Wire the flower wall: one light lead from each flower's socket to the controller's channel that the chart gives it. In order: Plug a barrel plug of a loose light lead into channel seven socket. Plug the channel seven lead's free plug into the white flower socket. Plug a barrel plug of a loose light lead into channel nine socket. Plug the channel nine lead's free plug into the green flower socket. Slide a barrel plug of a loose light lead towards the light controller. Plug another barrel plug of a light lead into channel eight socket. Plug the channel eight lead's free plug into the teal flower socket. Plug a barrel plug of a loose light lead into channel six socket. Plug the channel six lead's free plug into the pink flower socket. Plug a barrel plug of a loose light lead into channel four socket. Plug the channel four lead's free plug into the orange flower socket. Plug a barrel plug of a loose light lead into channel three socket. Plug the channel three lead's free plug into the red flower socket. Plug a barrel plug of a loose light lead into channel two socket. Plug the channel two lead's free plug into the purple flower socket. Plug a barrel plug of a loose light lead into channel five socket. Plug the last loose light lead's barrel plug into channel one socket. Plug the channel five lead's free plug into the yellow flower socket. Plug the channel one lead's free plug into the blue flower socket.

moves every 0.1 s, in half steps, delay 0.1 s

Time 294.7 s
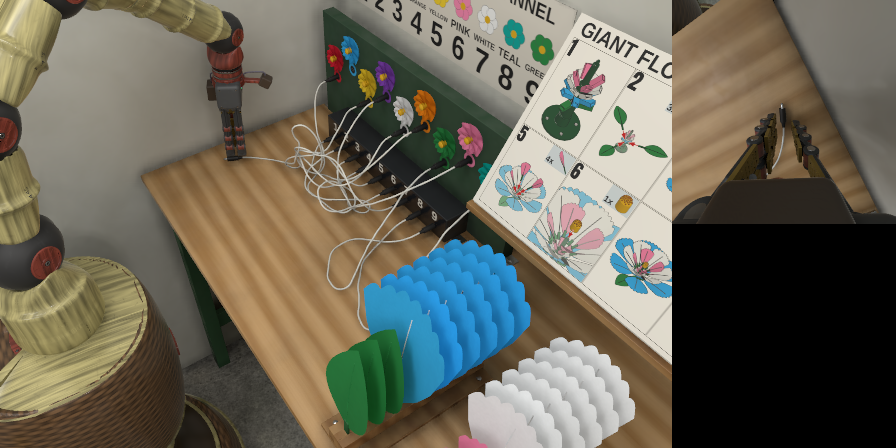C545 R436715543495600499491500600023e397585468

R500526496
R500528496
R500520498
R498514496
R498506496
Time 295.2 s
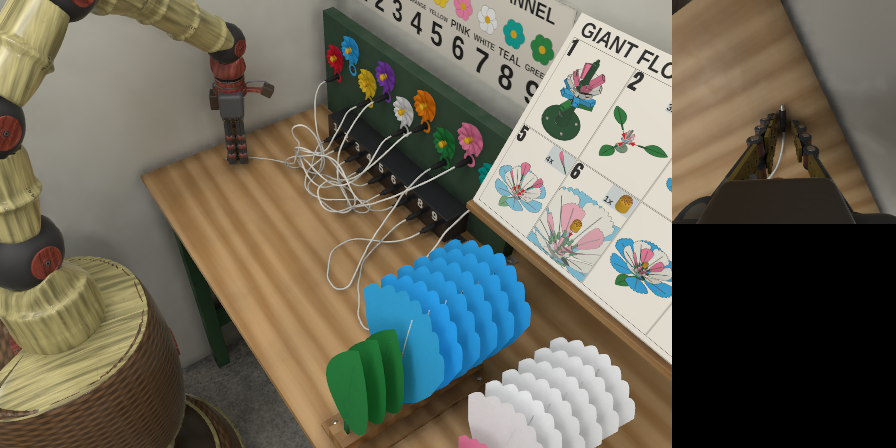C545 R436721543495600499489500599023e398588471

R498502496
R498504498
R498504498500500502477
hold
R498502496
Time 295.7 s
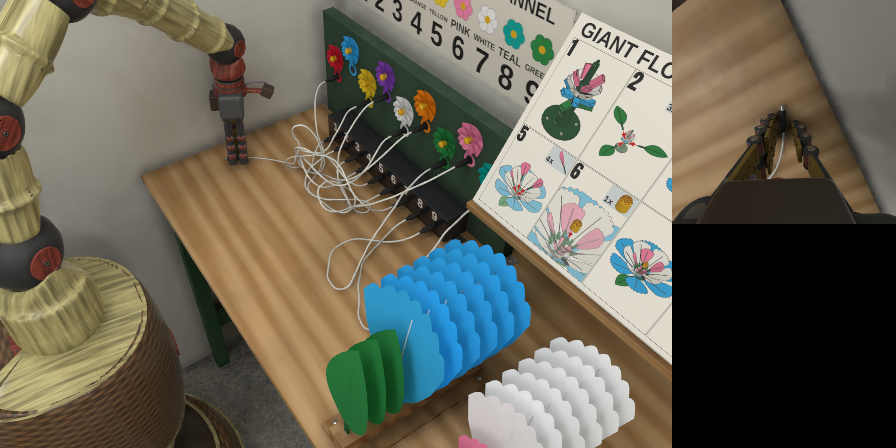C545 R436721543495600499489500599023e399588471

hold
hold
hold
hold
hold
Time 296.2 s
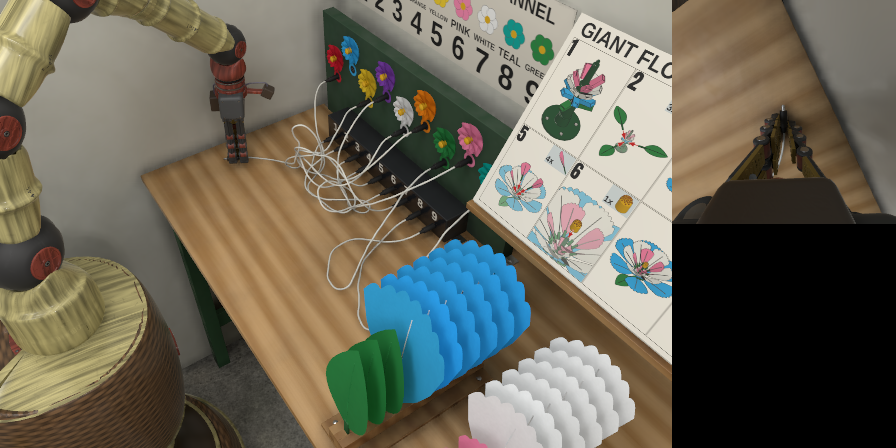C545 R436722543495600499489501599010e399588471

hold
hold
R498478498
R502454498500508500500
R518428497502536504500
R534420495502564508500
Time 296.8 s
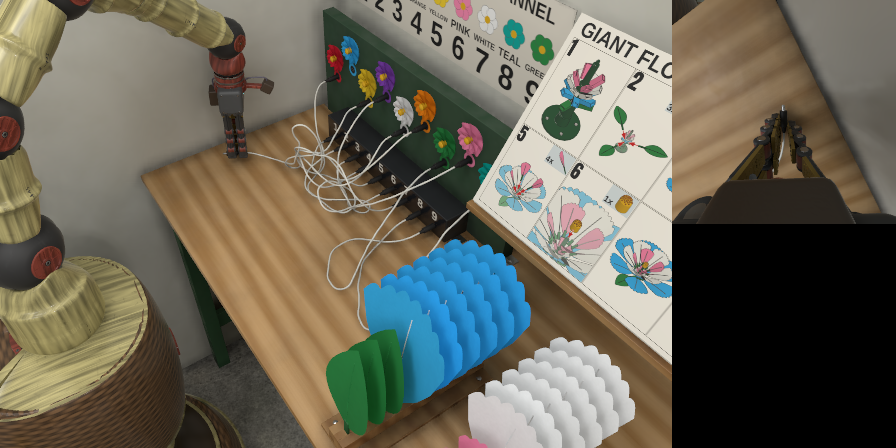C545 R437715543494600500499500600010e398585468

R546430496502584510500
R546448496502590510500
R544460498504590508500
R542460498506590508500
R540460496508592506500
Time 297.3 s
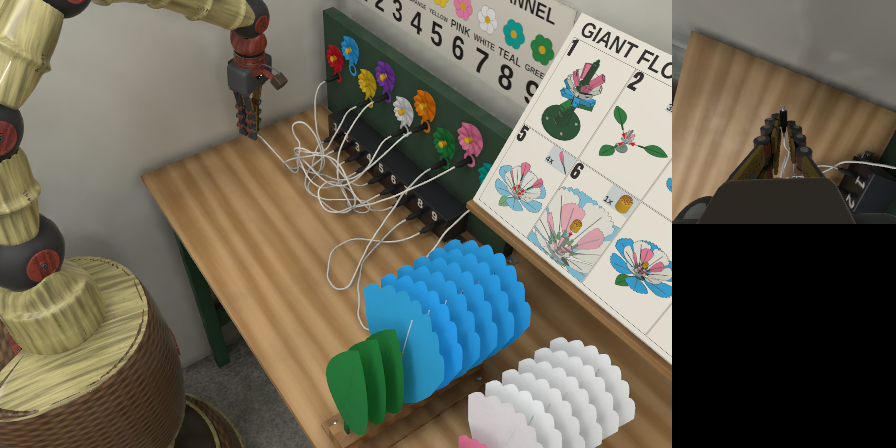C545 R449702542488599510568500573010e401582462

R542460498510592504500
R540460498510590502500
R540460500510590502500
R538462500510590500500
R540462502510592498500
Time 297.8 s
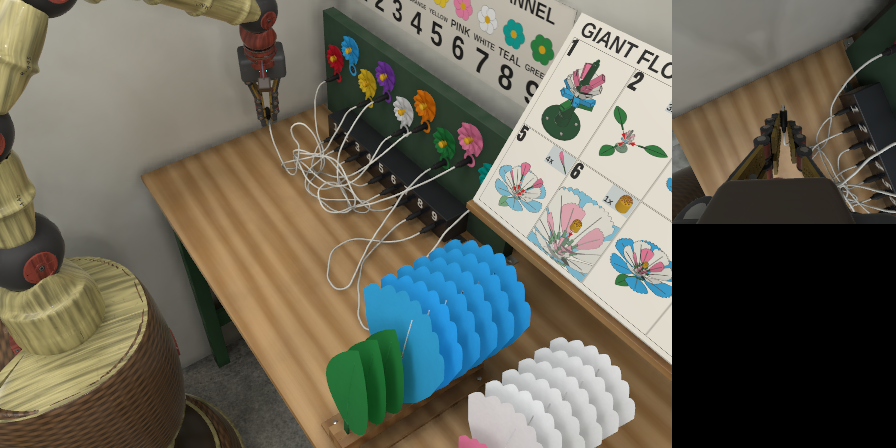C545 R459692543499597525600500503010e399577454

R538462504510592496500
R542460506510592494500
R551460514510590492500
R567462525508586492500
R582474538506568492500
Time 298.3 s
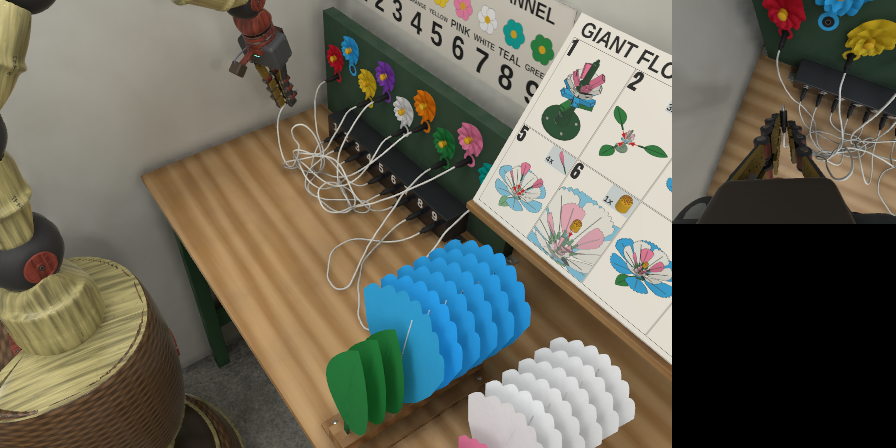C545 R471683546523594524573500431010e396576454

R590486546504548494500
R582494546502526496500
R566496537
R545496524
R527496513
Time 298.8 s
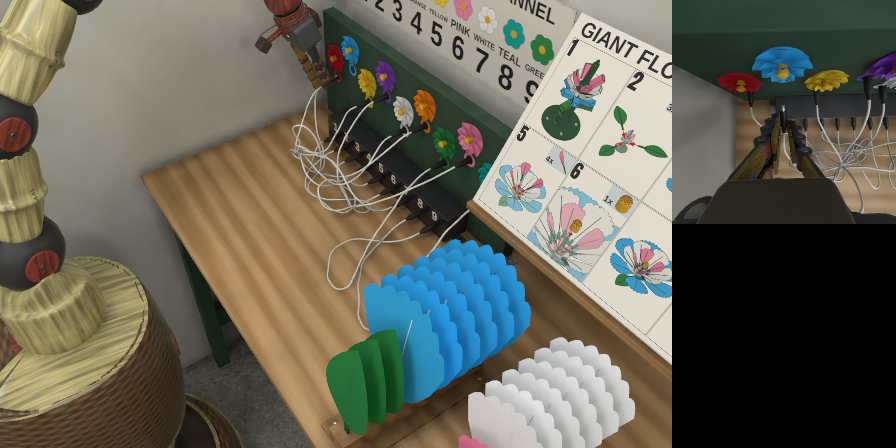C545 R490682557530594519555500417010e406583465

hold
R502496500
hold
R500498498
hold
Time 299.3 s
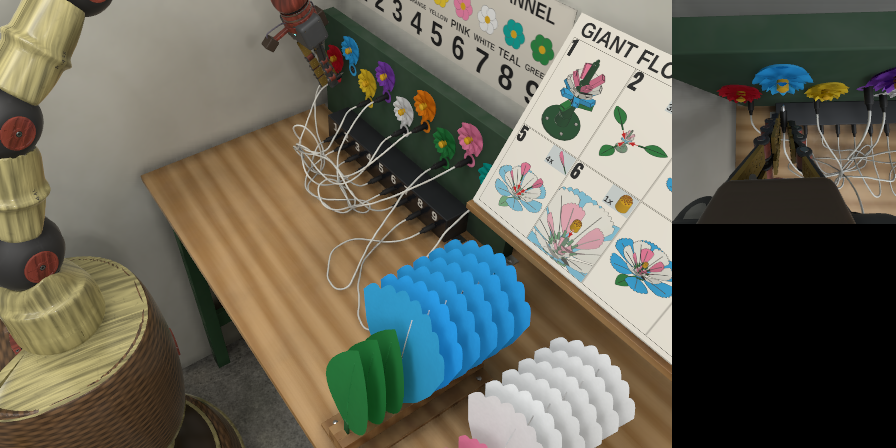C545 R491682558530593520556500417010e407584466

hold
R510496504500500500506
R520496511
R524498511
R520496509
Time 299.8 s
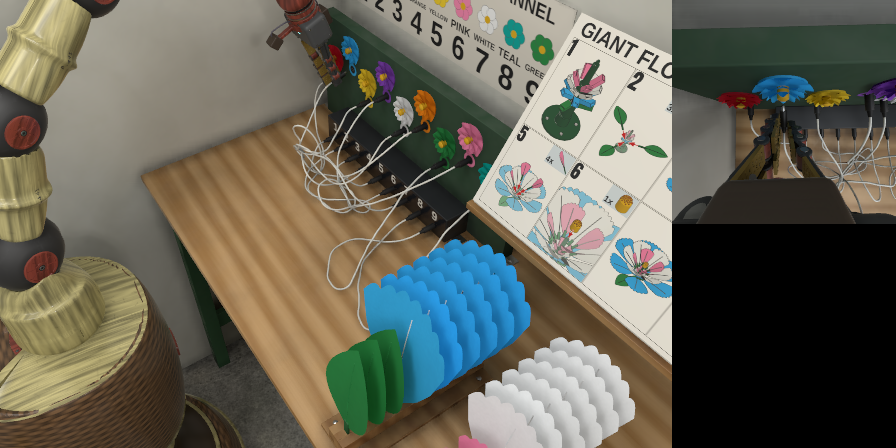C545 R495682560530593519556500417010e410586469

R514496505
R510492504502500498500
R504494502509500488500
R502492500515500479500
R500486498517500473500
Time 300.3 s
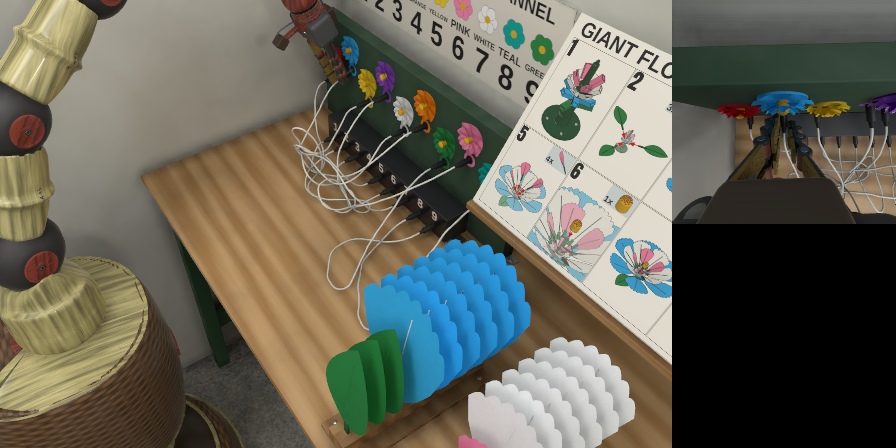C545 R497683561536590524556500417011e408585467

R500482496517500475500
R500486496515500479500
R500490498511500484500
hold
R500494500502502496500
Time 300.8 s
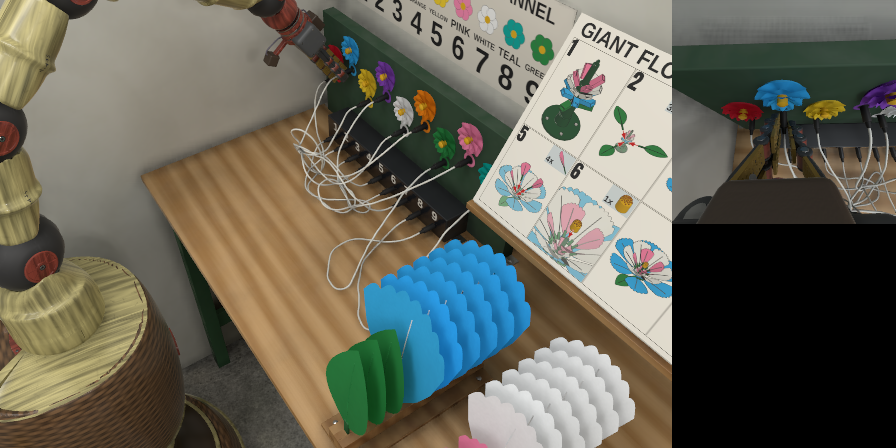C545 R497681561549581533556500417011e403582462

hold
R500494498502500498500
hold
R502494498502500500490
hold
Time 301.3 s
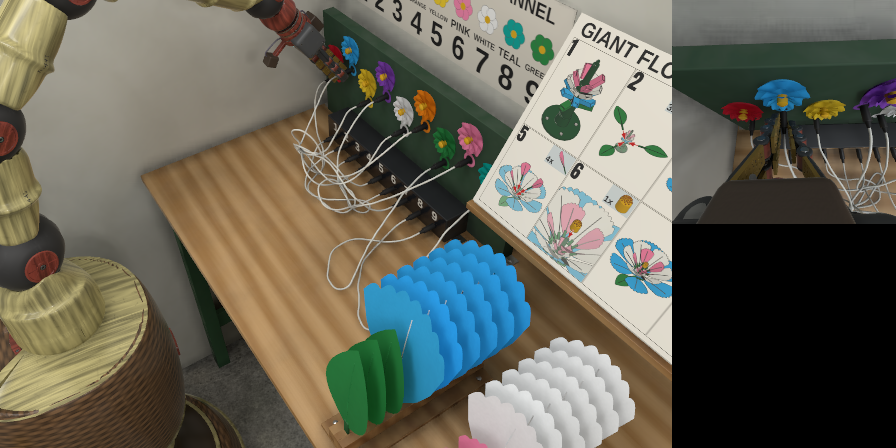C545 R497681561549580533555500417011e403582462

R502494500500500498500
hold
hold
hold
hold
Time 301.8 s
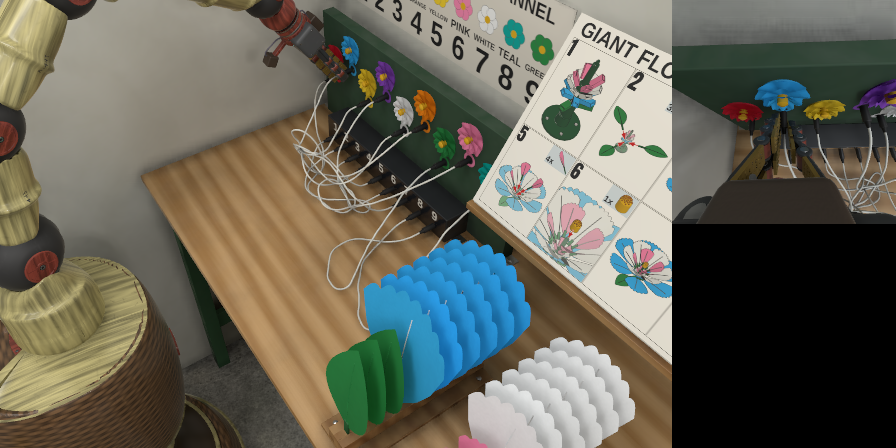C545 R497681561550580533555500417010e403583462

hold
R506494502500500500500
R512496507500500502500
R518496509
R518498509
R516498509
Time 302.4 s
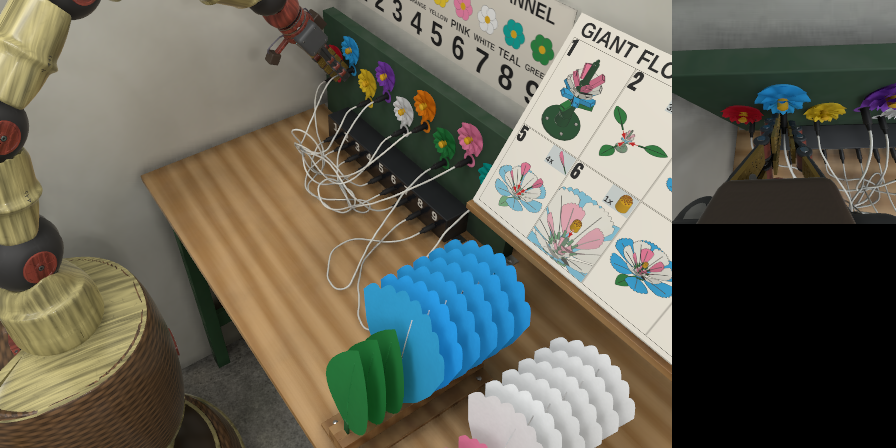C545 R498681562548582532555500417011e405583464

hold
R502498500
R496498496
R494498494
R494496494
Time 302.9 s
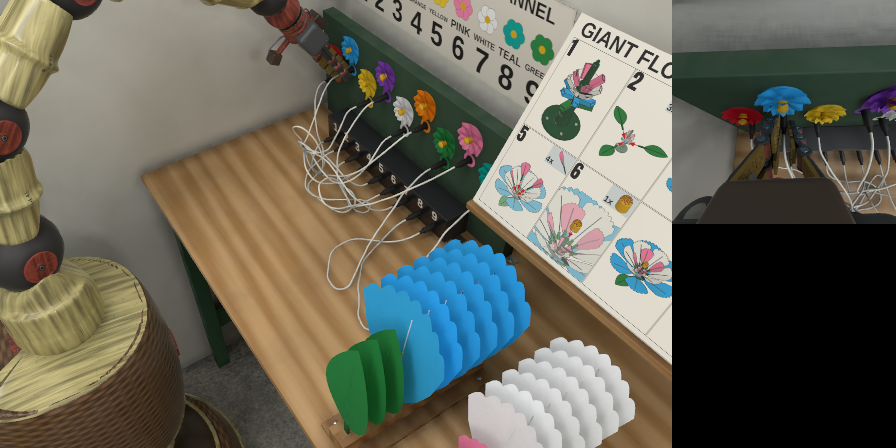C545 R498681562549581533555500417010e404583463

hold
hold
R494496494498502502513
hold
R494496494500500500500
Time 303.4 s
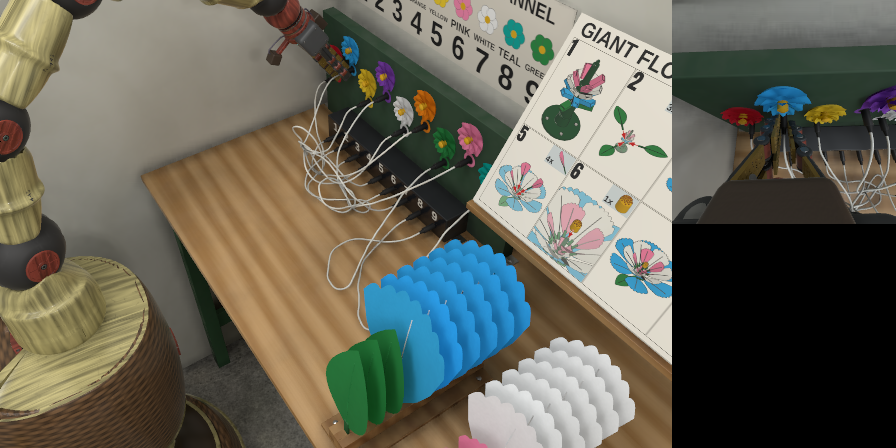C545 R498681562549581532555500416010e404583463

hold
hold
hold
hold
hold
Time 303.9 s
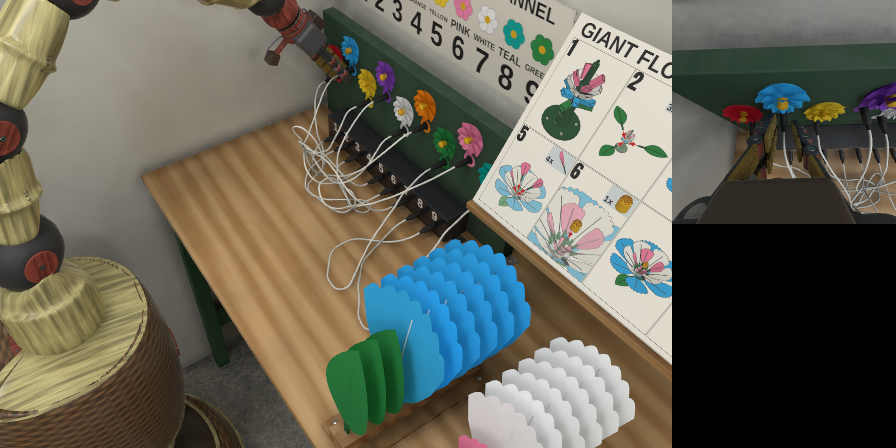C545 R497681562549581532555500417023e403583463

R492488492
R477470483
R449460466
R416464446
R397478430498500502540
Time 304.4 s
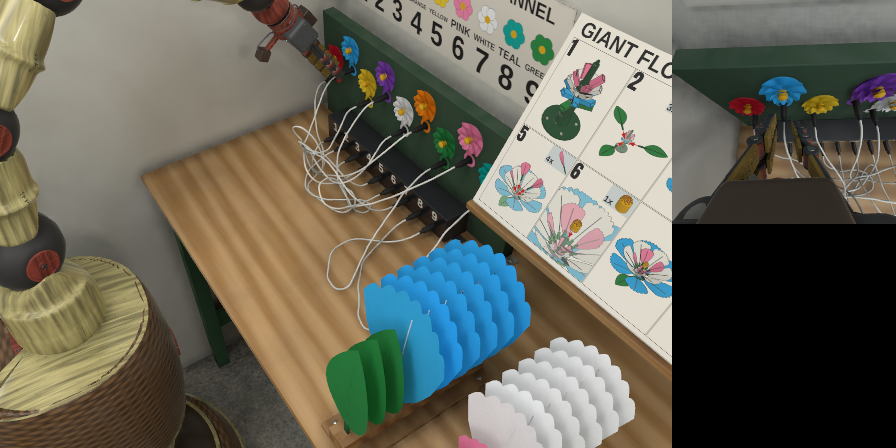C545 R488676556549581533555500417023e396578455

R393488421498500504540
R402492414494502508540
R412492404491502514540
R422486397487502519540
R431484389485500523540
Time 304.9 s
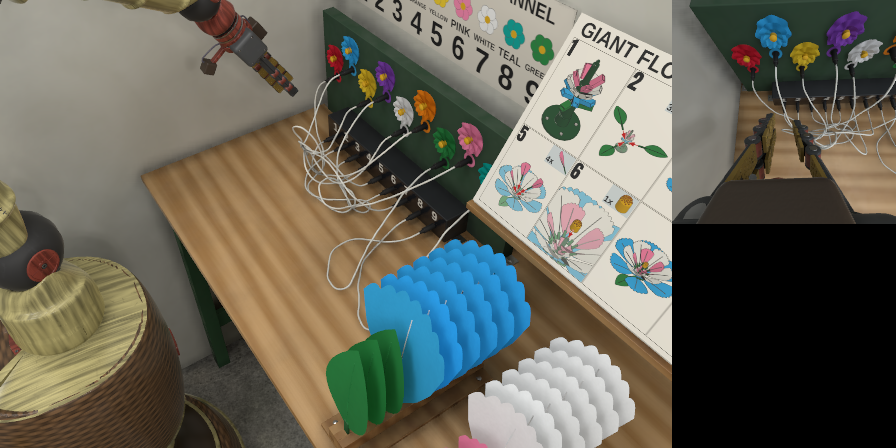C545 R465673533544585528554500416035e380570435

R437480385485500525540
R441480385483502525540
R446480396485502523540
R456484412487502521539
R467488433489502516500
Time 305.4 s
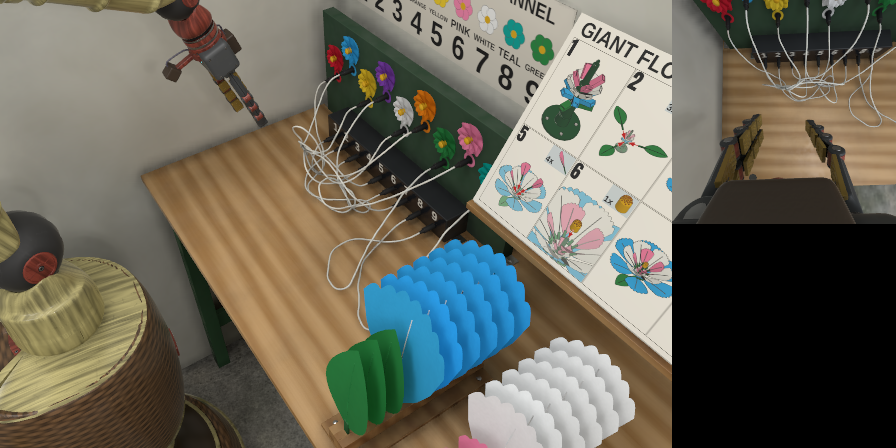C545 R451669507527595518554501416078e369567420

R478492455491500512500
R489494474
R497496488
R498496496498502502500
hold
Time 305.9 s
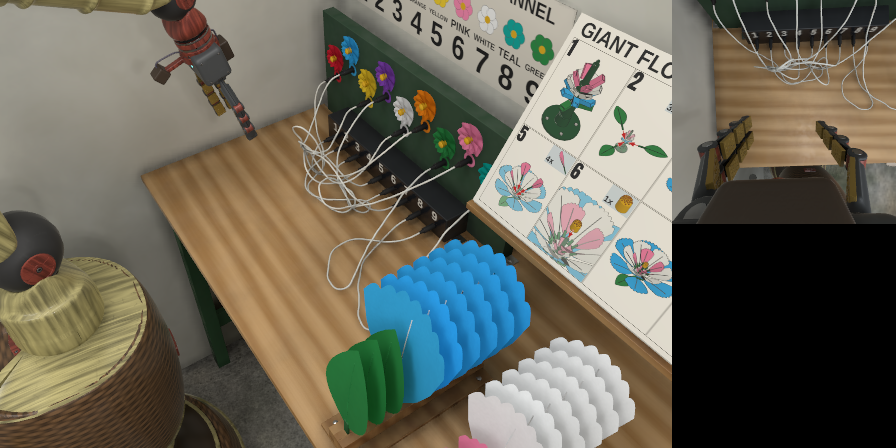C545 R448668501522596514554500416100e367566418

hold
hold
hold
hold
hold
